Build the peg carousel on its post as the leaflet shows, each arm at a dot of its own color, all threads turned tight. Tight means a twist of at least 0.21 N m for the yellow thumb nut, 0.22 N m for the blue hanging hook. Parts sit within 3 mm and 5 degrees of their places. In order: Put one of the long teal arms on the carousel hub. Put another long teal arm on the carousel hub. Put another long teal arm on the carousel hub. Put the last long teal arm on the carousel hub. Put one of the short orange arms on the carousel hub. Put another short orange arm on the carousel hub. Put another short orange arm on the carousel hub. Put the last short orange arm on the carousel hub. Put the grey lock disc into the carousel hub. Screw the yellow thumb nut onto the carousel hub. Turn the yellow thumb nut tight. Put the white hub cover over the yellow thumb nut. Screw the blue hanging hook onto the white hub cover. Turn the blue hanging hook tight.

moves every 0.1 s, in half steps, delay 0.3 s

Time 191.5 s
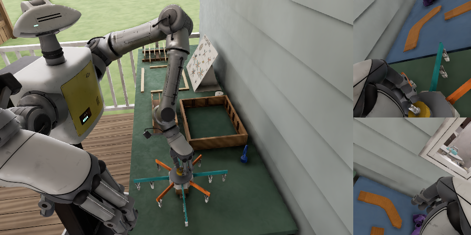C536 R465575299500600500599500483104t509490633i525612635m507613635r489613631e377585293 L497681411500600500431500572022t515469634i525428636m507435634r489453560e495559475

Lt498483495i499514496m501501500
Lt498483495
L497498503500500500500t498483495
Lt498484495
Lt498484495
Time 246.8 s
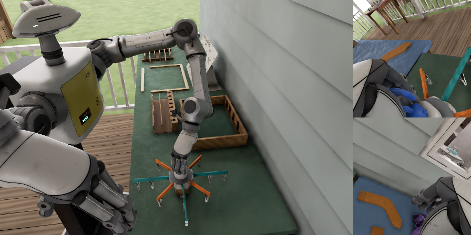C536 R465575299500600500599500483104t509490633i525612635m507613635r489613631e377585293 L497675410500600500542500591035t514477634i524426635m507425635r489425632e505579504

L498500504500502500500i500499500m500505500r500506500
L498500504500514500500t500501500i500502500m500501500r500505500
L498500504500528500500t500491498i500507498m500503498
L499500501500536500500t501481495i499512496m500505497
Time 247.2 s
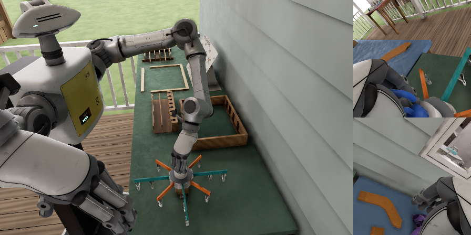C536 R465575299500600500599500483104t509490633i525612635m507613635r489613631e377585293 L497675410500600500542500591026t515472634i525430636m507431636r489432632e505579504

L499500501500540500500t502478494i498513496m500506498
L499498501500542500500t501484496i499509498m500505499
L497498503500542500500t501483495i499511497m500506498
L497498503500542500500t501481494i498513496m500507497
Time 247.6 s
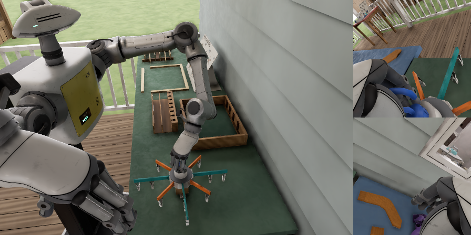C536 R465575299500600500599500483104t509490633i525612635m507613635r489613631e377585293 L497675410500600500558500582023t515471634i525432635m507432635r489436632e505583503

L500498503500540500500t501486496i498510497m500506498
L499498501500534500500t500486496
L497498503501528499500t500486496
L497498503501516499500t500486496
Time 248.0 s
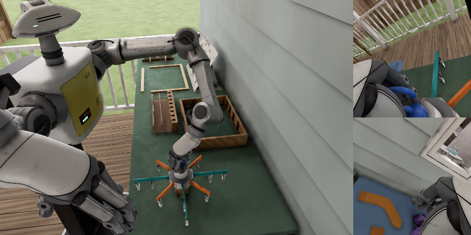C536 R465575299500600500599500483104t509490633i525612635m507613635r489613631e377585293 L497675410500600499581500559022t515469634i525431636m507432635r489436632e506587498

Lt500486496
L500498503t500485496
Lt500485496
Lt500485496
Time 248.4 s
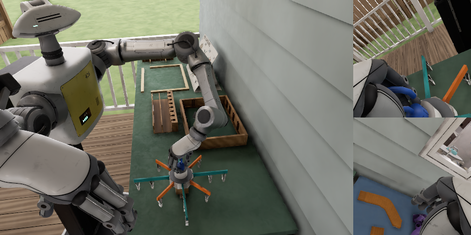C536 R465575299500600500599500483104t509490633i525612635m507613635r489613631e377585293 L497675410500600500591500541022t515470634i525431636m507432635r489436632e506589493

Lt500485496
Lt500485496
Lt500485496
Lt500485496
Lt500485496
Lt500485496
Lt500485496
Lt500485496
Lt500492498i499505499m500503499
Lt500499500i500501500m500501500
Lt500501500i500499500m500499500r500499500
hold
Lt500501500i500499500m500499500r500498500
Lm500499500r500498500
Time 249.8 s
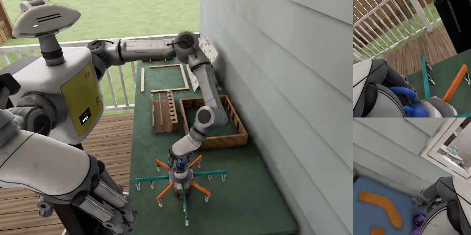C536 R465575299500600500599500483104t509490633i525612635m507613635r489613631e377585293 L497675410500600500591500541026t515472634i525429636m507430636r489435632e506588493

Lt499504500i500496500m500495500r500495500
Lt499507500i499490499m500490499r500490500
L497498503t498510500i500488499m500487499r500484500
Lt498511500i500489500m500488500
Lt498511500i500491500m500490500r500488500
Lt498511500i500491500m500491500r500487500
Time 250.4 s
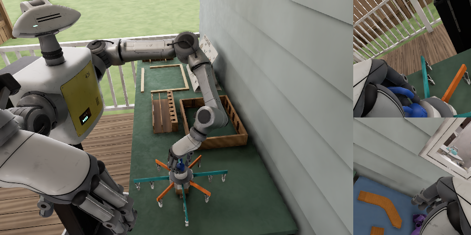C536 R465575299500600500599500483104t509490633i525612635m507613635r489613631e377585293 L497675410500600500591500541039t514477634i525422635m507422635r489427632e506588493

Lt499508500i500492500m500492500r500489500
Lt499504500
Lt500501500m500498500
hold
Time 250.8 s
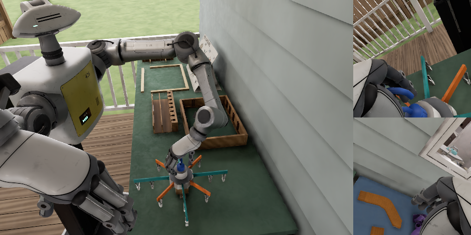C536 R465575299500600500599500483104t509490633i525612635m507613635r489613631e377585293 L497675410500600500591500541063t512489634i525411635m507410635r489411632e506588493

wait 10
L499492501
L499478501
L497460503
L497444503
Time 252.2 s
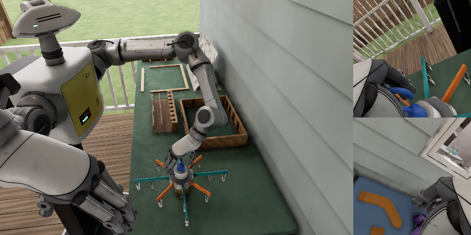C536 R465575299500600500599500483104t509490633i525612635m507613635r489613631e377585293 L497675410500600500591500541072t511493634i525406635m507405635r489405632e506588493

L498426504
L498406504e490440504
L510398499
L531404490
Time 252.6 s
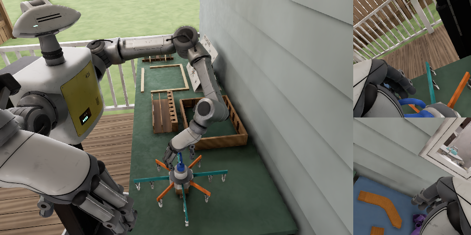C536 R465575299500600500599500483104t509490633i525612635m507613635r489613631e377585293 L497665410500600500591500541072t511493634i525406635m507405635r489405632e505583494

L550420483
L563438479
L561456481
L547468486
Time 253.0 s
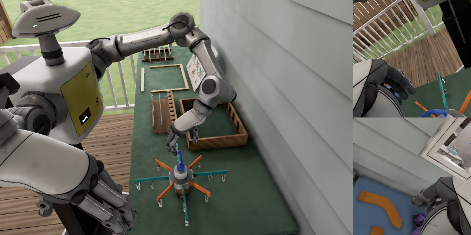C536 R465575299500600500599500483104t509490633i525612635m507613635r489613631e377585293 L503642408500600499591500541072t511493634i525406635m507405635r489405632e502570493

L529480492
hold
L500498503
hold
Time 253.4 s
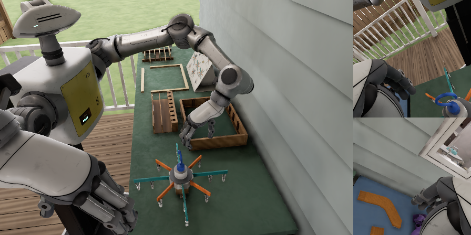C536 R465575299500600500599500483104t509490633i525612635m507613635r489613631e377585293 L514635405500600500591501541072t511493634i525406635m507405635r489405632e502570488

hold
L490504507500490500500
L480512508500478500500
L473518512500464500500
L466522516500454500500
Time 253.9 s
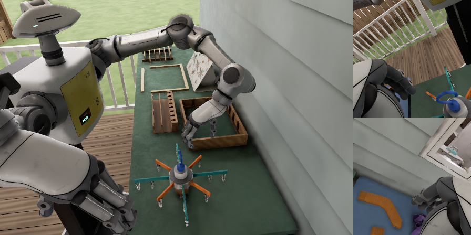C536 R465575299500600500599500483104t509490633i525612635m507613635r489613631e377585293 L514635404500600500591500541072t511493634i525406635m507405635r489405632e501570486

L461526517497448500500
L458530517497444500500
L456534517499444501500
L454540516499448501500
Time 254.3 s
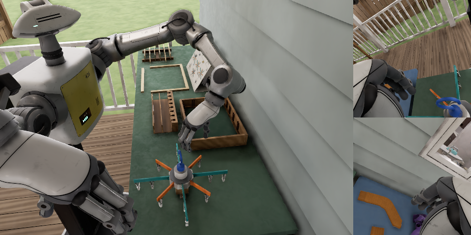C536 R465575299500600500599500483104t509490633i525612635m507613635r489613631e377585293 L509639406500600501578499562072t511493634i525406635m507405635r489405632e502568496

L461554514500468500500
L474566510
L487562507
L496544504497500500500
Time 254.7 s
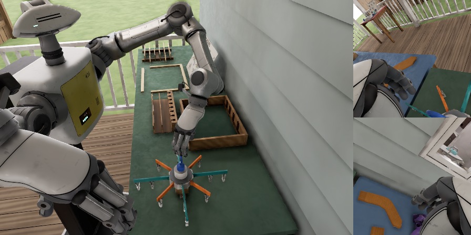C536 R465575299500600500599500483104t509490633i525612635m507613635r489613631e377585293 L499648409500600501544499590072t511493634i525406635m507405635r489405632e500563508

L498520504
hold
hold
hold
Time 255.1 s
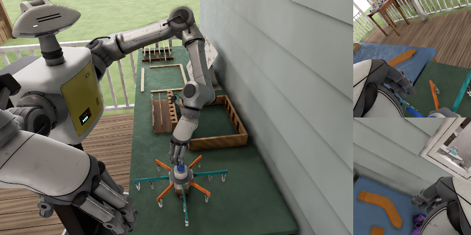C536 R465575299500600500599500483104t509490633i525612635m507613635r489613631e377585293 L497659410500600500542500591072t511493634i525406635m507405635r489405632e502569507

L499514501t500498500i500502500m500502500r500501500
L499530501t501495500i500505500m500505500r500504500
L500540503i500505500m500505500r500505500
L498546504t501496500i500505500m500505500r500505500
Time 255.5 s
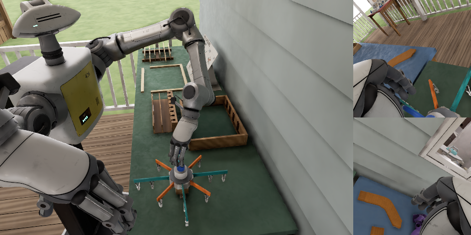C536 R465575299500600500599500483104t509490633i525612635m507613635r489613631e377585293 L497660410500600500542500591072t511493634i525406635m507405635r489405632e503570507

L497544503t501496500i500505500m500505500r500505500
L497536503t501496500i500505500m500505500r500505500
L497522503t501496500i500505500m500505500r500505500
L497512503t501496500i500505500m500505500r500505500
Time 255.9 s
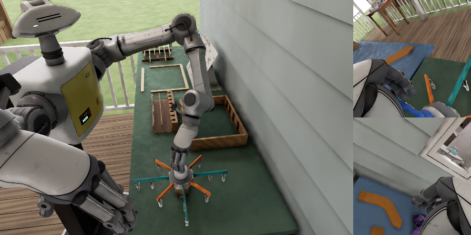C536 R465575299500600500599500483104t509490633i525612635m507613635r489613631e377585293 L497669410500600500542500591061t512488634i525411635m507411635r489410632e504575506

Lt501496500i500505500m500505500r500505500
Lt501496500i500505500m500505500r500506500
Lt501496500i500505500m500505500r500506500
Lt501496500i500505500m500505500r500506500
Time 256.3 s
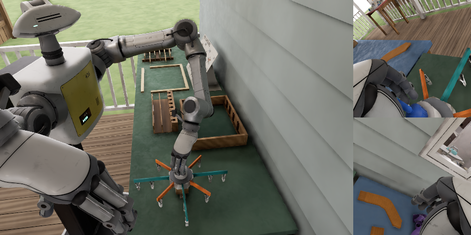C536 R465575299500600500599500483104t509490633i525612635m507613635r489613631e377585293 L497675410500600500542500591050t513483634i525418635m507417635r489417632e505580505

Lt501496500i500505500m500505500r500506500
Lt501496500i500505500m500505500r500506500
Lt501496500i500505500m500505500r500506500
Lt501496500i500505500m500505500r500506500
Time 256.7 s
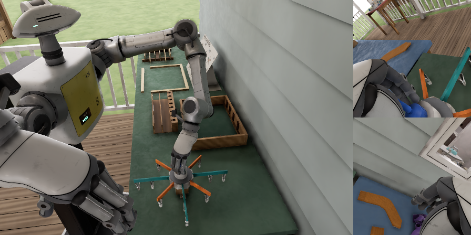C536 R465575299500600500599500483104t509490633i525612635m507613635r489613631e377585293 L497675410500600500542500591037t514478634i525425635m506425635r489425632e505580505

Lt501496500i500506500m500505500r500506500
L500498503500502500500t501496500i500500499m500501500r500506500
L500500503500514500500t500499500i500502500m500501500
L499500501500528500500t501491498i499507498m500503499
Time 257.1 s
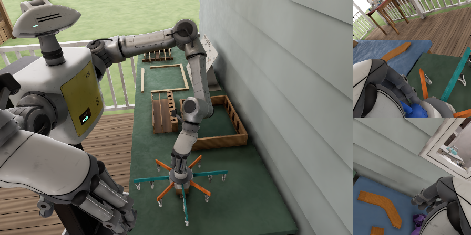C536 R465575299500600500599500483104t509490633i525612635m507613635r489613631e377585293 L497675410500600500542500591027t515473634i525430636m506430635r489432632e505580505

L499500501500536500500t501482495i498513496m500507497
L500500503500540500500t502476492i498516494m500508496
L498498504500542500500t502477493
L497498503500542500500t502476493i498516495m500508498
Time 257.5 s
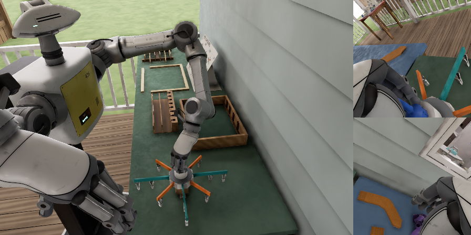C536 R465575299500600500599500483104t509490633i525612635m507613635r489613631e377585293 L497675410500600500552500586024t515471634i525432636m507431636r489438632e505582504

L499498501500542500500t502476493
L499498501500540500500t502476492m499509497
L497498503501536499500t502477492
L497498503501528499500t502477492
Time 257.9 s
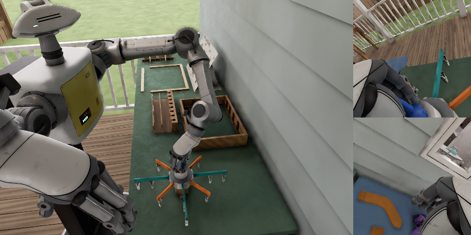C536 R465575299500600500599500483104t509490633i525612635m507613635r489613631e377585293 L497675410500600500576500565021t515470634i525433635m507432635r489438632e506587500

L499498501500516500500t502477492
Lt501477492i498517494
Lt501477492
Lt501477492
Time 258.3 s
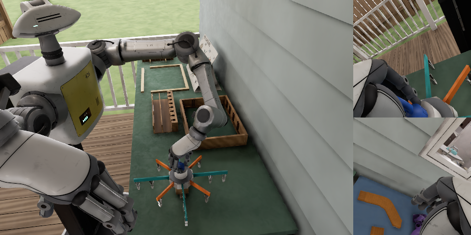C536 R465575299500600500599500483104t509490633i525612635m507613635r489613631e377585293 L497675410500600500590500543021t515469634i525432636m506432636r489438632e506589494

Lt501483495i498513496m500507497
Lt500494499i499504499m500502499
Lt500501500i500499500m500499500
L498498504r500499500
Lm500499500r500498500
Lt500501500i500499500r500498500
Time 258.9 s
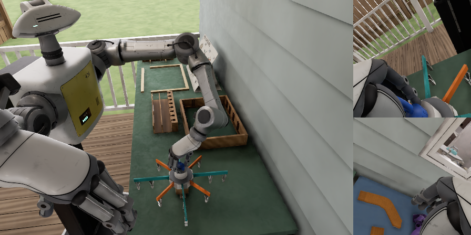C536 R465575299500600500599500483104t509490633i525612635m507613635r489613631e377585293 L497675410500600500591500541024t515471634i525430636m506431636r489438632e506589493

Lt500503500i500497500m500497500r500496500
Lt499506500i499492499m500492499r500492500
Lt499508500i499490499m500488499r500488500
Lt498510500i500490500m500489500r500484500
Lt498510500i500490500m500491500
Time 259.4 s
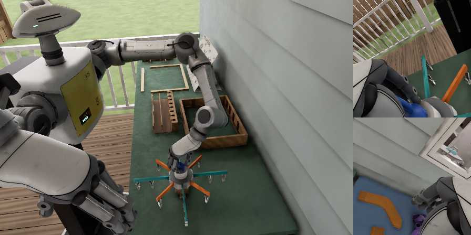C536 R465575299500600500599500483104t509490633i525612635m507613635r489613631e377585293 L497675410500600500591500541029t515473634i525428636m506428636r489434632e506589493

Lt498511500i500490500m500491500r500488500
Lt498511500i500490500m500490500r500487500
Lt499507500i500493500
Lt500502500
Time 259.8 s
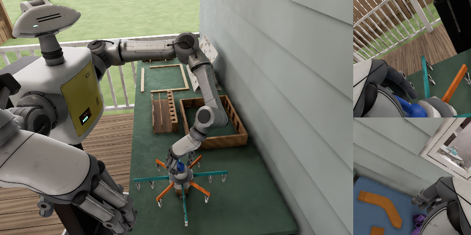C536 R465575299500600500599500483104t509490633i525612635m507613635r489613631e377585293 L497675410500600500591500541055t513485634i525414636m506414635r489417632e506589493

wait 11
L499496501
L499484501
L497466503
L497448503
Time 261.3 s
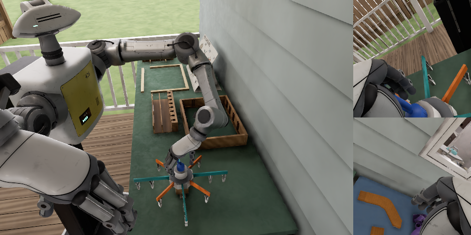C536 R465575299500600500599500483104t509490633i525612635m507613635r489613631e377585293 L497675410500600500591500541071t512493634i525406635m506406635r489405632e506589493

L497434503e494454500
L498416504e491442503
L504400502e490444504
L523402495
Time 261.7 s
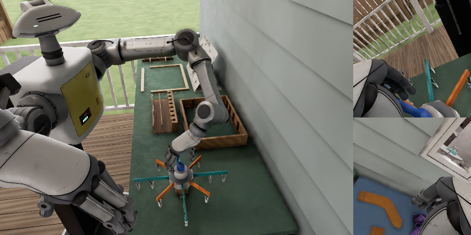C536 R465575299500600500599500483104t509490633i525612635m507613635r489613631e377585293 L497668410500600499591500541071t512493634i525406635m506406635r489405632e505585494

L544412486
L561430481
L564448478
L553464483
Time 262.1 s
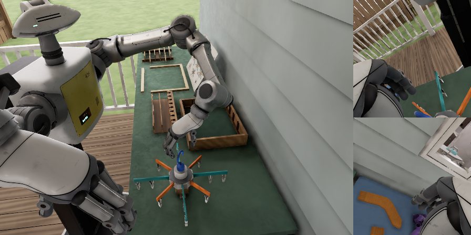C536 R465575299500600500599500483104t509490633i525612635m507613635r489613631e377585293 L499648410500600499591500541071t512493634i525406635m506406635r489405632e503572495

L534476490
L514488498
L503494503
hold
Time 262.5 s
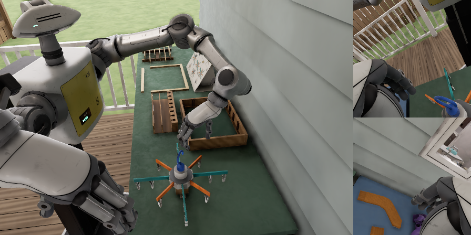C536 R465575299500600500599500483104t509490633i525612635m507613635r489613631e377585293 L512636405499600499591501541071t512493634i525406635m506406635r489405632e502571488

hold
L490506504500490500500
L480514508500478500500
L471520513500464500500
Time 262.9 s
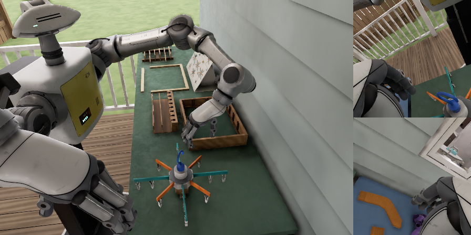C536 R465575299500600500599500483104t509490633i525612635m507613635r489613631e377585293 L514634405500600500591500541071t512493634i525406635m506406635r489405632e502571487

L466522516500454500500
L461526517500448500500
L458530517499444499500
L456534517497444500500
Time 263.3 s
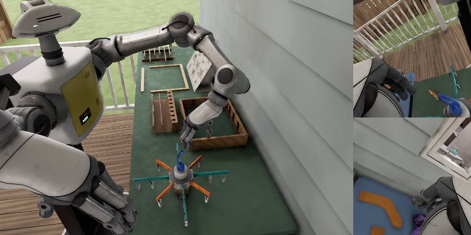C536 R465575299500600501599500483104t509490633i525612635m507613635r489613631e377585293 L511637405500600500584500555071t512493634i525406635m506406635r489405632e502569493

L456540517499448501500
L463554513499468501500
L474566510
L487560507
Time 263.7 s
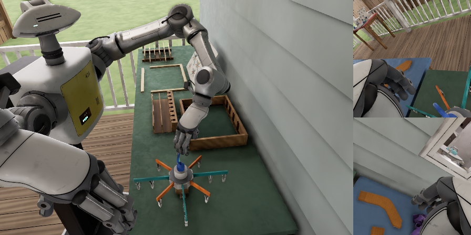C536 R465575299500600500599500483104t509490633i525612635m507613635r489613631e377585293 L502644408501600501555499584071t512493634i525406635m506406635r489405632e501564506

L496544504
L497522503
hold
hold
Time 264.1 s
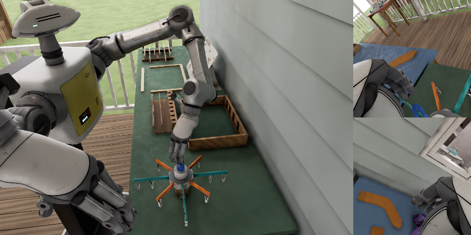C536 R465575299500600500599500483104t509490633i525612635m507613635r489613631e377585293 L497657410500600500542500591071t512493634i525406635m506406635r489405632e502568508

hold
L498512504t500498500i500501500m500502500r500501500
L498528504t501494500i500505500m500505500r500504500
L499540501
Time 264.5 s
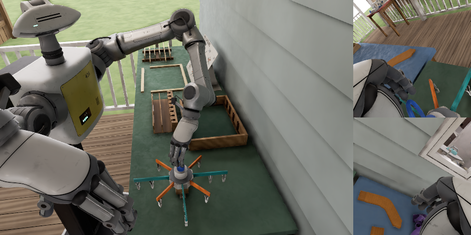C536 R465575299500600500599500483104t509490633i525612635m507613635r489613631e377585293 L497660410500600500542500591071t512493634i525406635m506406635r489405632e503570507

L499546501t501495500i500505500m501505500r500504500
L497544503t501496500i500505500m501505500r500505500
L497536503t501496500i500505500m500505500r500505500
L497524503t501496500i500505500m500505500r500505500
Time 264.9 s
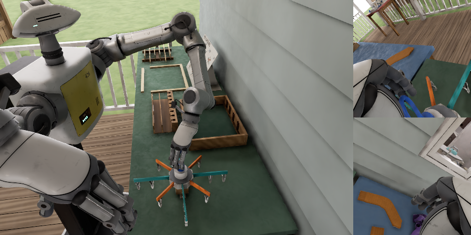C536 R465575299500600500599500483104t509490633i525612635m507613635r489613631e377585293 L497667410500600500542500591061t512487634i525410635m506410635r489409632e504576506

L500512503t501496500i500505500m500505500r500505500
Lt501497500i500505500m500505500r500506500
Lt501496500i500505500m500505500r500506500
L497498503i500505500m500505500r500506499
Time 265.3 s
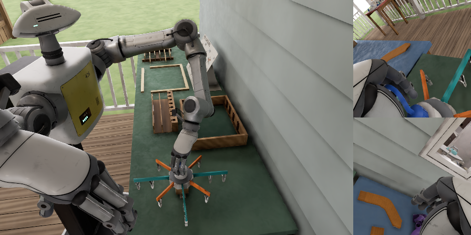C536 R465575299500600500599500483104t509490633i525612635m507613635r489613631e377585293 L496674410500600500543500590051t513483634i525416636m507416635r489415632e505580505

Lt501496500i500505500m500505500r500506499
Lt501497500i500505500m500505500r500505500
Lt501497500i500505500m500505500r500504500
Lt501496500i500505500m500505500r500504500
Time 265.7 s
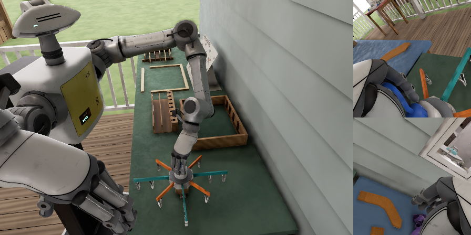C536 R465575299500600500599500483104t509490633i525612635m507613635r489613631e377585293 L497675410500600500543500591040t514479634i525422636m507422635r489422632e505580505

Li500506500m500505500r500505500
Lt501496501i500506500m500505500r500505500
L500498503500502500500t501496501i500500499m500505500r500505500
L500498503500514500500t500497499i500504499m500501499r500506500
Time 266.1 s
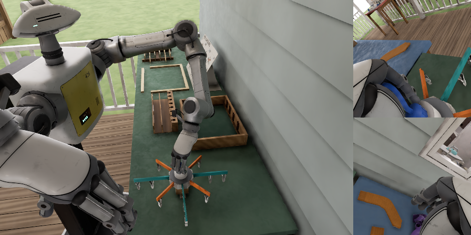C536 R465575299500600500599500483104t509490633i525612635m507613635r489613631e377585293 L497675410500600500543500591028t515474634i525429636m507429635r489429631e505580505

L498500504499528499500t501488496i499510497m500504497
L497500503500538500500t502480494i498515496m500507497
L499498501500542500500t501481495
L499498501500542500500t501480494i498515495m500507498r500501500
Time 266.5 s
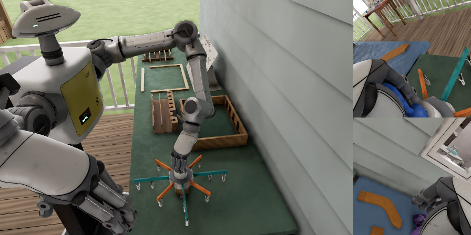C536 R465575299500600500599500483104t509490633i525612635m507613635r489613631e377585293 L497675410500600500547500588024t515471635i525430636m507431636r489435631e505581505

L497498503500544500500t501480494i498516495
L497498503501544499500t502478493i498517494m499508497
L498498504501544499500t502477492
L500498503500544500500t502477492
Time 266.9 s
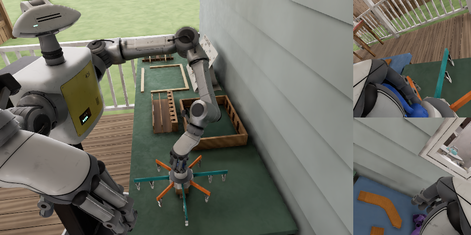C536 R465575299500600500599500483104t509490633i525612635m507613635r489613631e377585293 L497675410500600499571501570021t515469634i525432636m507433635r489438631e506587502

L499498501500544500500t501477492
L500498503501544499500t501478493
L498498504501542499500t501478493i497518494
L497498503501538499500t501478493
